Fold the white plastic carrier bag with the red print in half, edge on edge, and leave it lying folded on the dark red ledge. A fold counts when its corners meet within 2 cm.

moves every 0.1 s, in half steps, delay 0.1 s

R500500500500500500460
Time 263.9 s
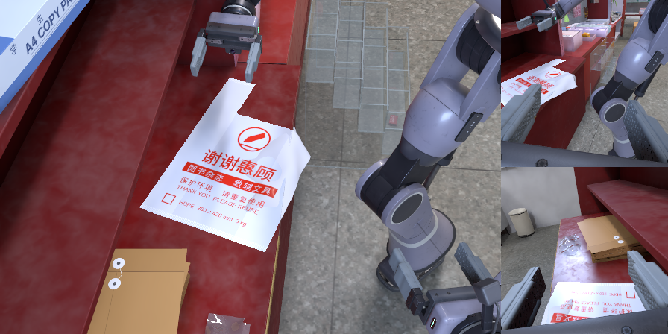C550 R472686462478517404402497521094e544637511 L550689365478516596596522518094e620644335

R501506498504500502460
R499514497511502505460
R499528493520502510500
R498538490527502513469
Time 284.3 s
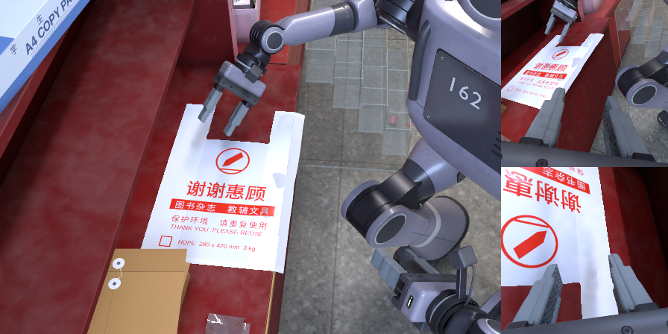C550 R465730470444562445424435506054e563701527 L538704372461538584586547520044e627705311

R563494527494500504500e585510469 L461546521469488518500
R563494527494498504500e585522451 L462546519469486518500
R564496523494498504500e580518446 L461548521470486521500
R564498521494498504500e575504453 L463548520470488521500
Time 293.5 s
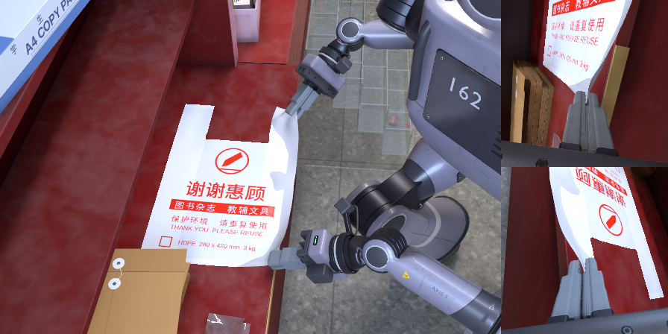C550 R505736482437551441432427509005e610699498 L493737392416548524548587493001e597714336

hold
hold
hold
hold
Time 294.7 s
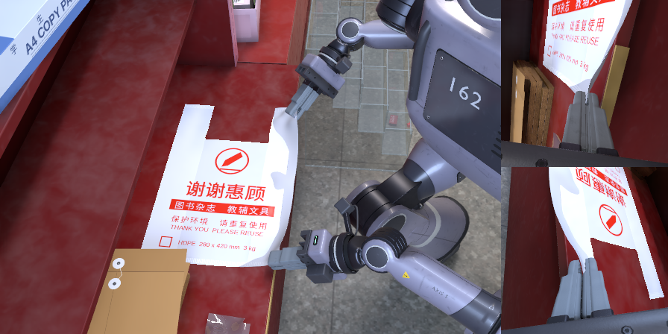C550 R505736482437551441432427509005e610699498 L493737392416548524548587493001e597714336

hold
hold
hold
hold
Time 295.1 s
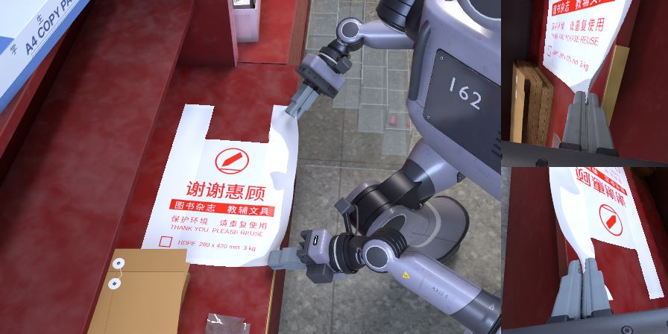C550 R505736482437551441432427509005e610699498 L493737392416548524548587493001e597714336

hold
hold
hold
hold
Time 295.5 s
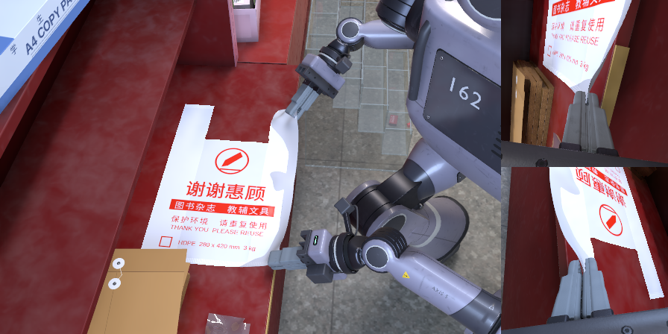C550 R505736482437551441432427509005e610699498 L493737392416548524548587493001e597714336

hold
hold
hold
hold
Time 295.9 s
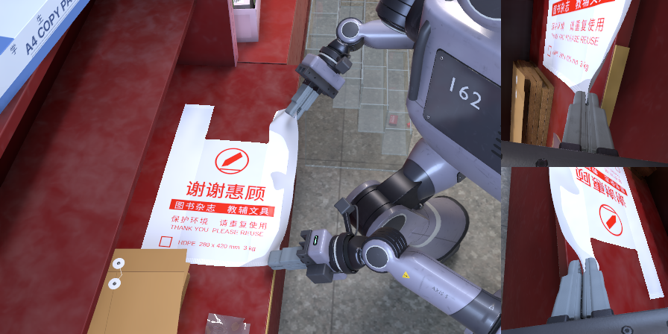C550 R505736482437551441432427509005e610699498 L493737392416548524548587493001e597714336

hold
hold
hold
hold
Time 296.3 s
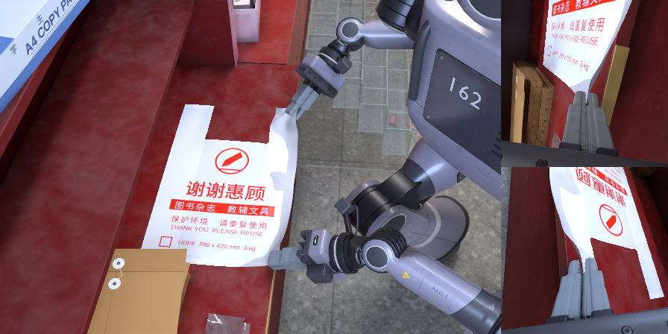C550 R505736482437551441432427509005e610699498 L493737392416548524548587493001e597714336

hold
hold
hold
hold
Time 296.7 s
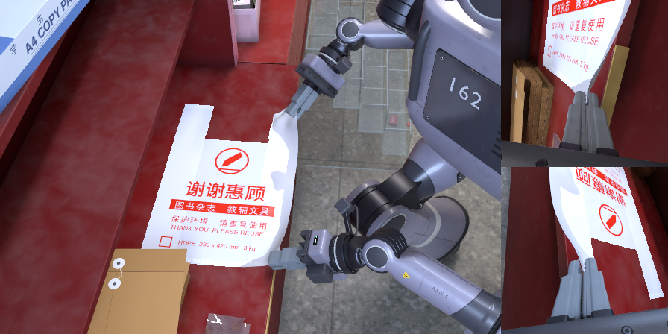C550 R505736482437551441432427509005e610699498 L493737392416548524548587493001e597714336

hold
hold
hold
hold
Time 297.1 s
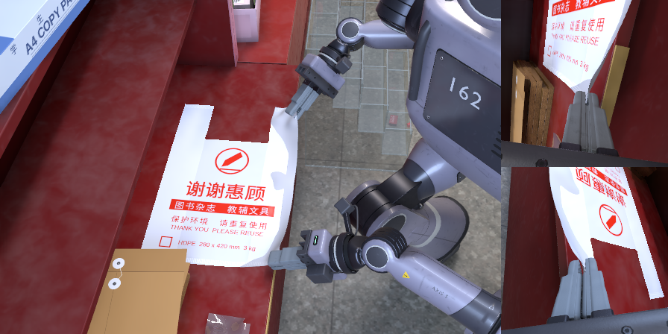C550 R505736482437551441432427509005e610699498 L493737392416548524548587493001e597714336

hold
hold
hold
hold
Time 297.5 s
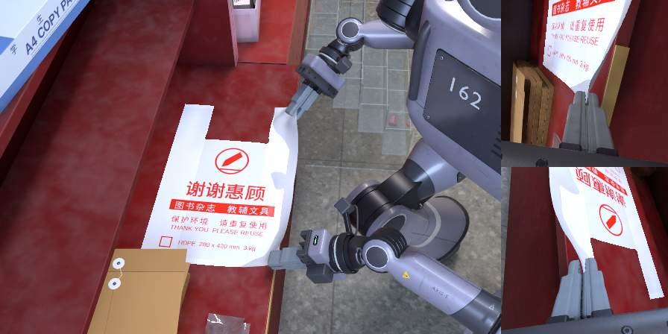C550 R505736482437551441432427509005e610699498 L493737392416548524548587493001e597714336

hold
R497486501498500495500e494504504 L501486498500500496500
R494468504497498487500e483510512 L503468499498500490500
R491448509497496479500e470514530 L504446502497500483500
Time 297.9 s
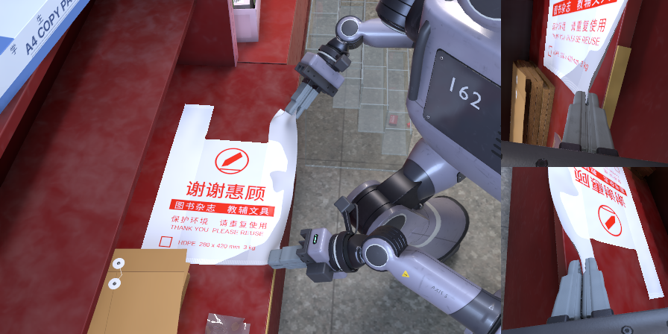C550 R505733482440553440429430510005e608700499 L493734392417551523551586493001e596712335

R490436511497494474500e454516542 L504432504497500479500
R488428510496494471500e441518551 L504424502497500474500
R487428507496494471500e430518555 L504426500497500470500
R487430507498494472500e420518554 L505426503496500469500
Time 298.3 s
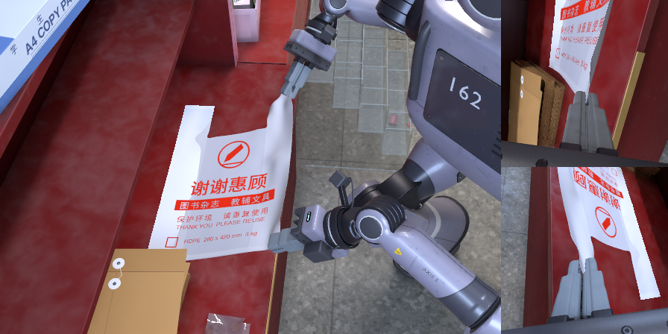C550 R503721484452561437418443508005e601702506 L494721392426563523563577492001e588705333

R488434505498494477500e423504556 L505432503496500471500
R489446504498494481500e440488553 L504444502496500478500
R492462503498496486500 L503460499497500483500
R496480503 L502480501
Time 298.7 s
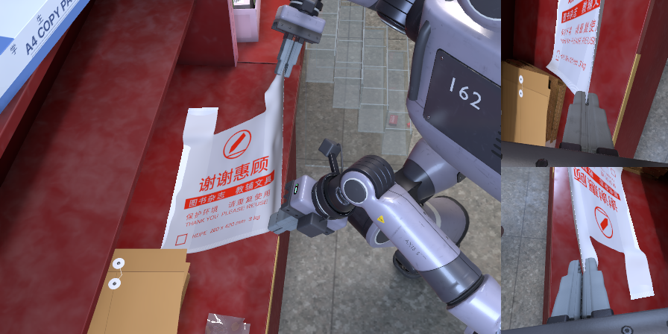C550 R500708485465567435410457505005e586703517 L495708393439576521576564489001e577694333

R499494502499500497500
R500500500 L500500500
hold
hold
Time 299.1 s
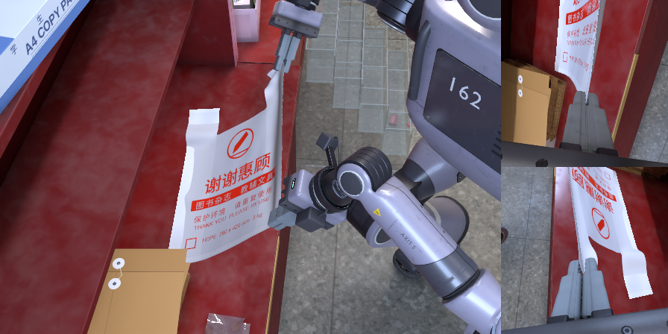C550 R500706485466568435409459505005e584701520 L495707393441578520578562489001e575691334

hold
hold
hold
hold
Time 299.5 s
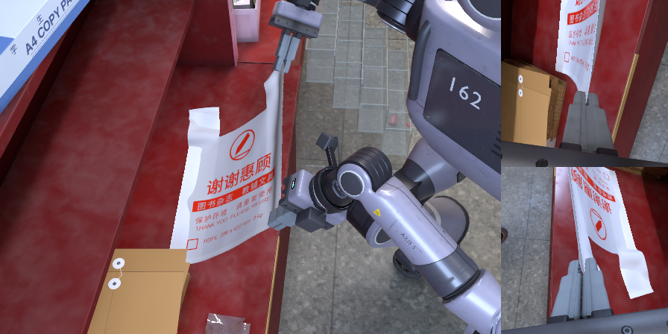C550 R500706485466568435409459505005e584701520 L495707393441578520578562489001e575691334

hold
hold
hold
hold
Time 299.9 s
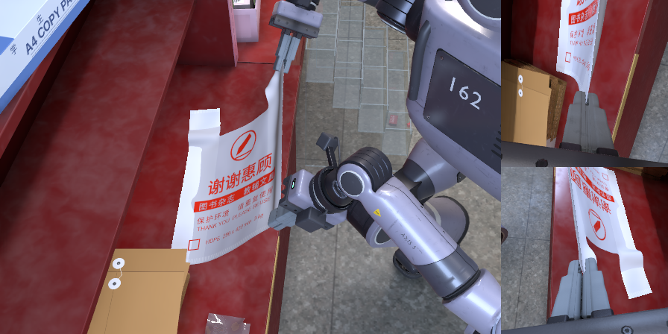C550 R500706485466568435409459505005e584701520 L495707393440578520578562489001e575691334

hold
hold
hold
hold
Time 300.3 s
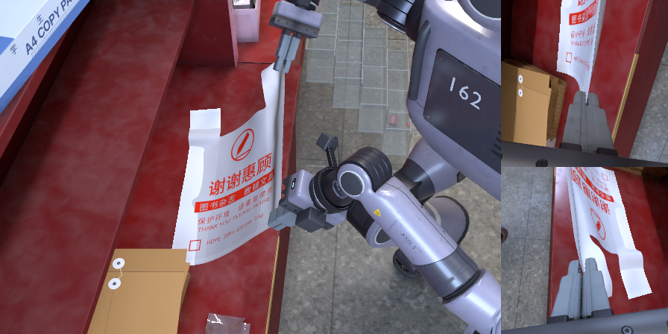C550 R500706485466568435409459505005e584701520 L495707393441578520578562489001e576691334

hold
hold
hold
hold
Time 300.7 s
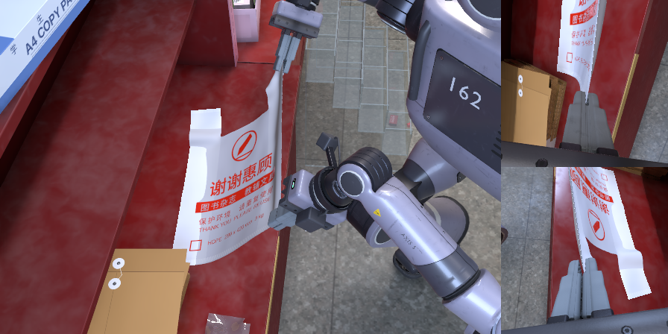C550 R500706485466568434409459505005e584701520 L495707393441578520578562489001e576691334

hold
hold
hold
hold
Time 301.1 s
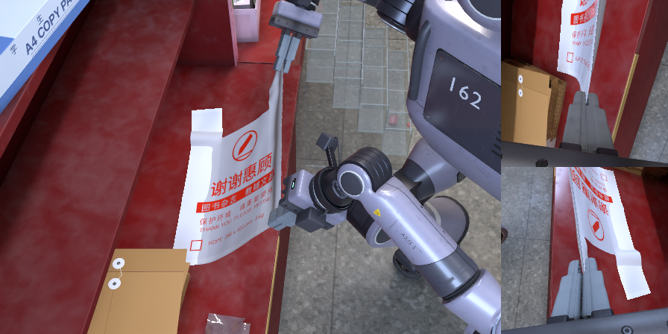C550 R500706485466568435409459505005e584701520 L495707393441578520578562489001e576691334

hold
hold
hold
hold
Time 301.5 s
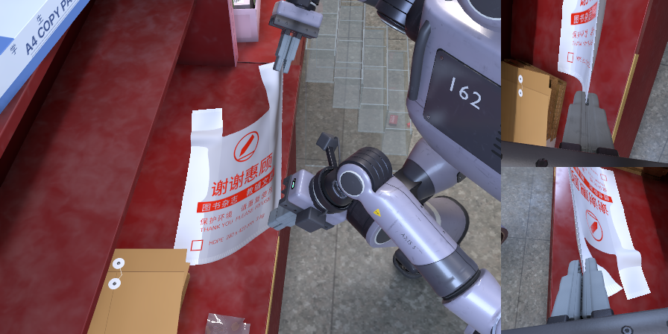C550 R500706485466568435409459505005e584701520 L495707393441578520578562489001e576691334

hold
hold
hold
hold
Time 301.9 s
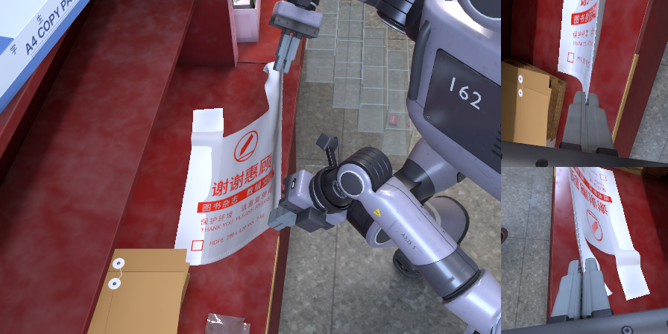C550 R500706485466568434409459505005e584701520 L495707393441578520578562489001e575691334

hold
hold
hold
hold
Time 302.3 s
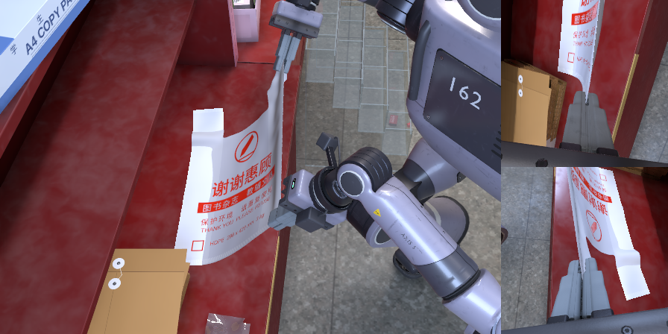C550 R500706485466568435409459505005e584701520 L495707393441578520578562489001e575691334

hold
hold
hold
hold
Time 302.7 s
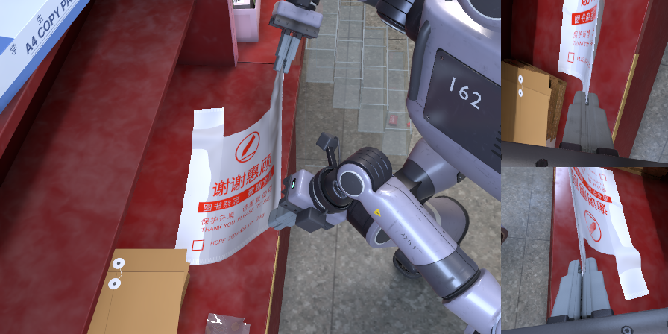C550 R500706485466568435409459505005e584701520 L495707393441578520578562489001e575691334

hold
hold
hold
hold
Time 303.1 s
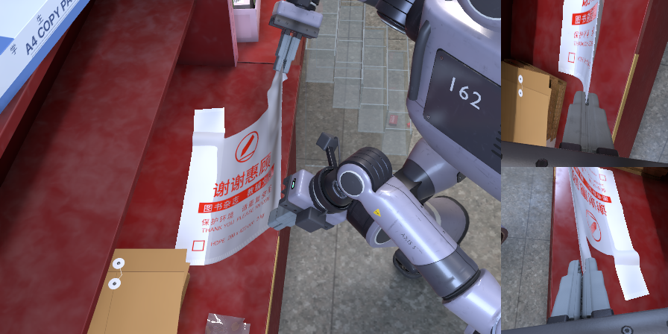C550 R500706485466568435409459505005e584701520 L495707393441578520578562489001e576691334

hold
hold
hold
hold
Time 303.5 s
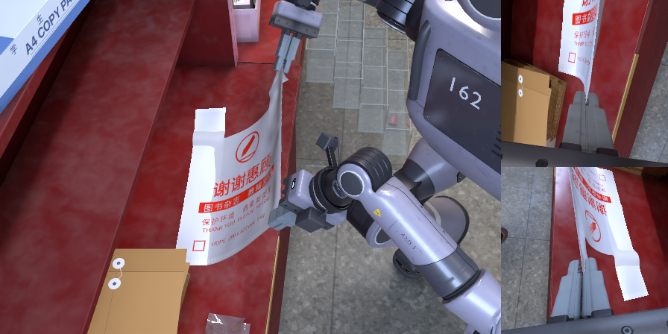C550 R500706485466568434409459505005e584701520 L495707393441578520578562489001e576691334

hold
hold
hold
hold
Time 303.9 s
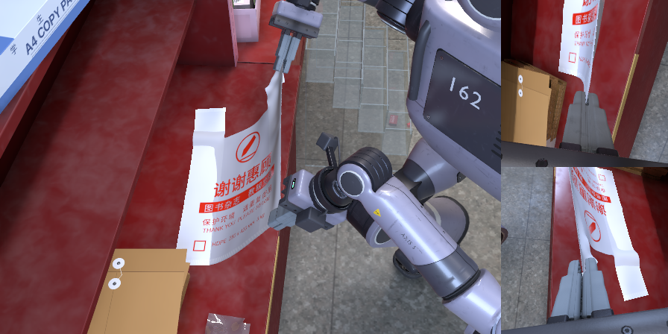C550 R500706485466568435409459505005e584701520 L495707393441578520578562489001e576691334

hold
hold
hold
hold
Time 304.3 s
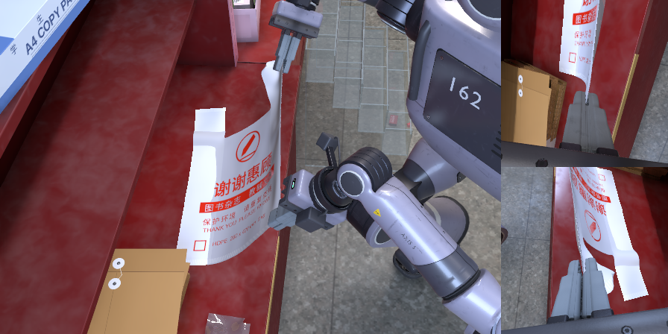C550 R500706485466568435409459505005e584701520 L495707393441578520578562489001e576691334

hold
hold
hold
hold
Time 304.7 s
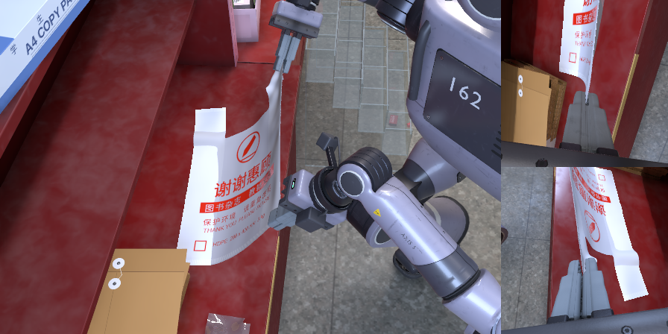C550 R500706485466568435409459505005e584701520 L495707393441578520578562489001e575691334

hold
hold
hold
hold
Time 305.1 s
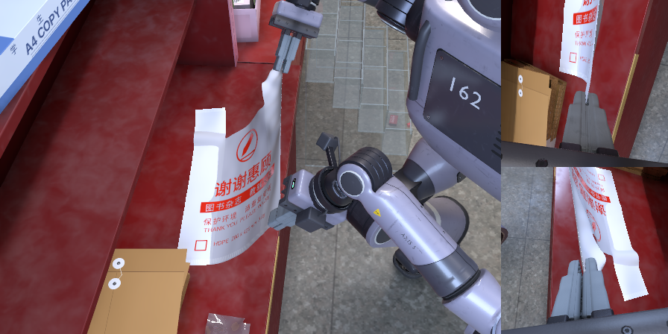C550 R500706485466568434409459505005e584701520 L495707393441578520578562489001e575691334

hold
hold
hold
hold
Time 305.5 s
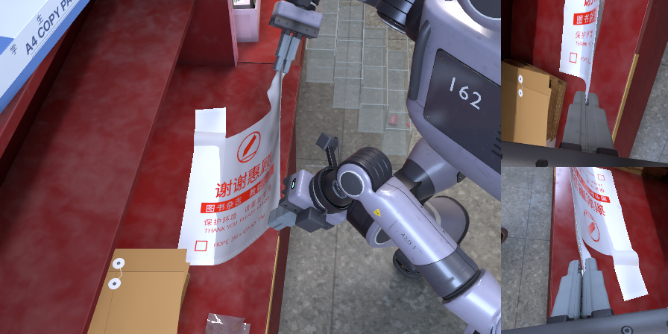C550 R500706485466568434409459505005e584701520 L495707393441578520578562489001e575691334

hold
hold
hold
hold
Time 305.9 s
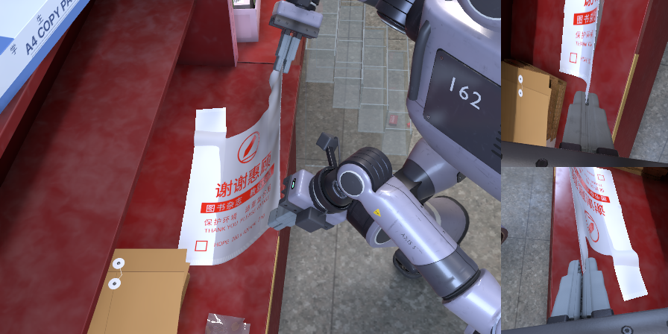C550 R500706485466568434409459505005e584701520 L495707393441578520578562489001e575691334

hold
hold
hold
hold
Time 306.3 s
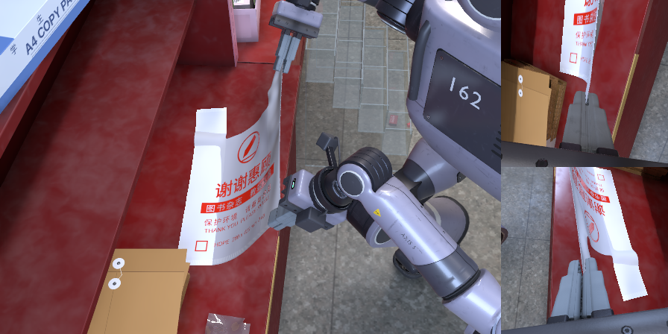C550 R500706485466568434409459505005e584701520 L495707393441578520578562489001e576691334

hold
hold
hold
hold
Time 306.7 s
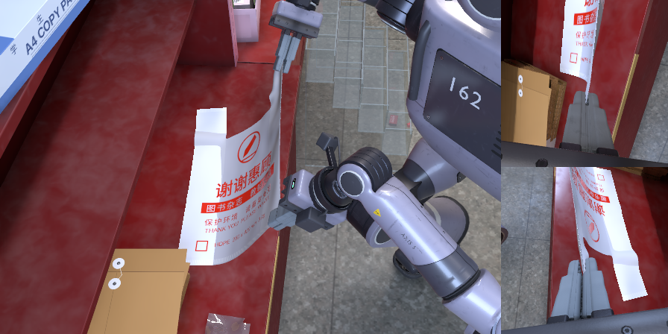C550 R500706485466568434409459505005e584701520 L495707393441578520578562489001e576691334

hold
hold
hold
hold
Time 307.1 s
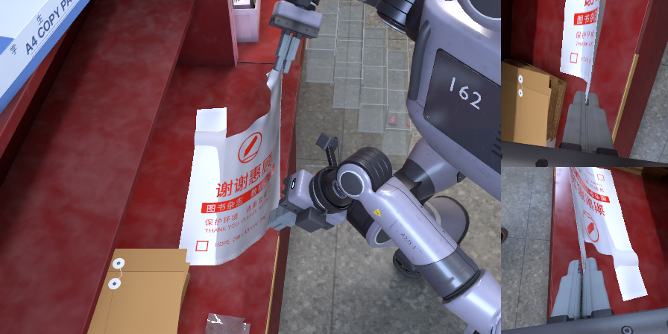C550 R500706485466568434409459505005e584701520 L495707393441578520578562489001e576691334

hold
hold
hold
hold
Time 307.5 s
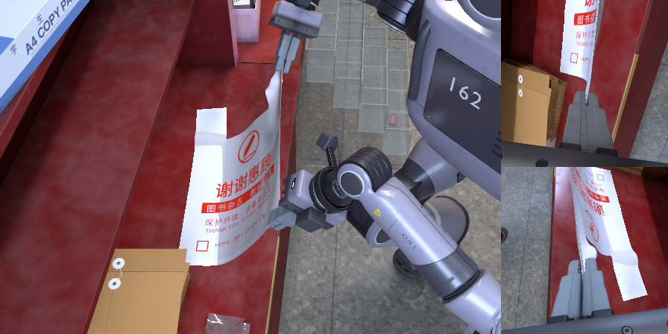C550 R500706485466568434409459505005e584701520 L495707393441578520578562489001e576691334

hold
hold
hold
hold
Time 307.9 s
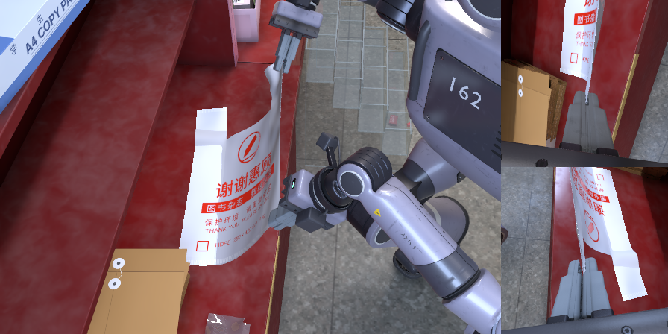C550 R500706485466568434409459505005e584701520 L495707393441578520578562489001e575691334

hold
hold
hold
hold
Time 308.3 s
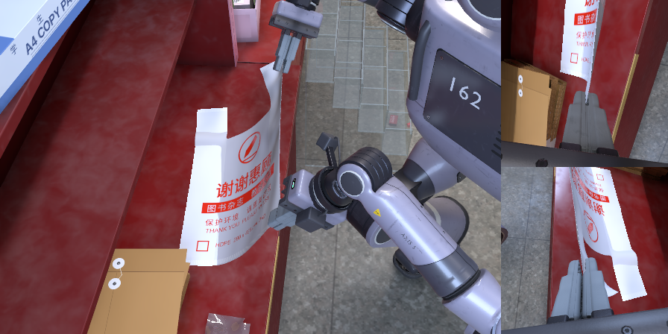C550 R500706485466568435409459505005e584701520 L495707393441578520578562489001e575691334

hold
hold
hold
hold
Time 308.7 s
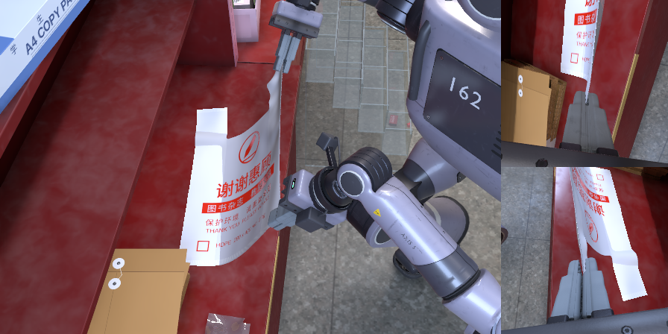C550 R500706485466568434409459505005e584701520 L495707393441578520578562489001e575691334

hold
hold
hold
hold
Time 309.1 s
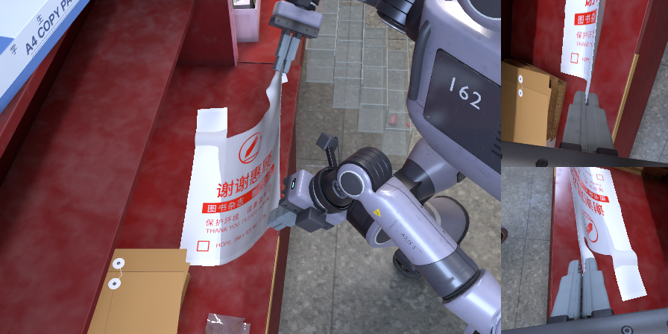C550 R500706485466568435409459505005e584701520 L495707393441578520578562489001e575691334

hold
hold
hold
hold
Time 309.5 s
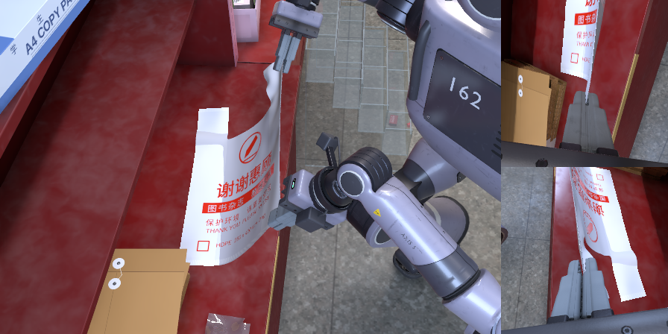C550 R500706485466568435409459505006e584701520 L495707393441578520578562489001e575691334

hold
hold
hold
hold
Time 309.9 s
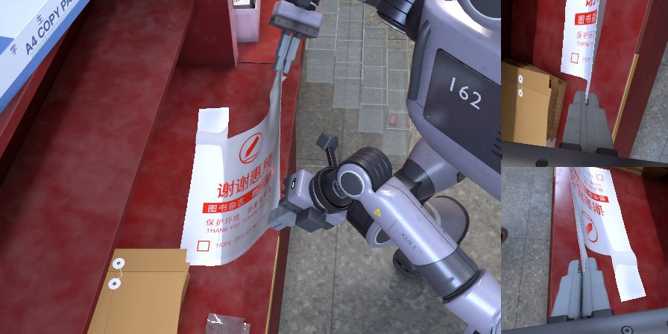C550 R500706485466568434409459505005e584701520 L495707393441578520578562489001e575691334

hold
hold
hold
hold
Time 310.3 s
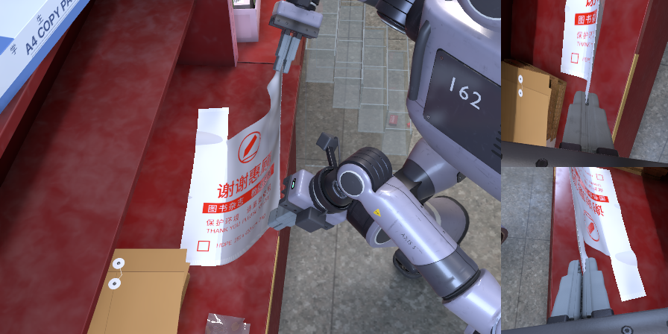C550 R500706485466568434409459505006e584701520 L495707393441578520578562489001e575691334

hold
hold
hold
hold
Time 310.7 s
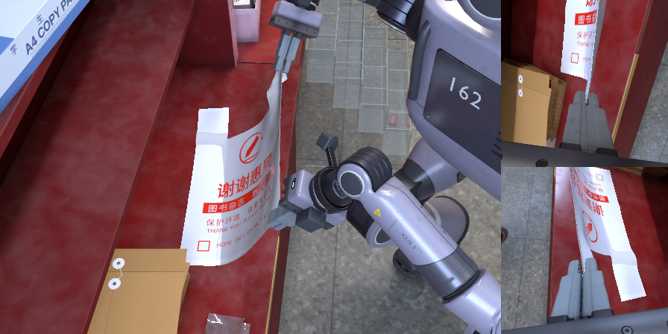C550 R500706485466568435409459505006e584701520 L495707393441578520578562489001e575691334

hold
hold
hold
hold
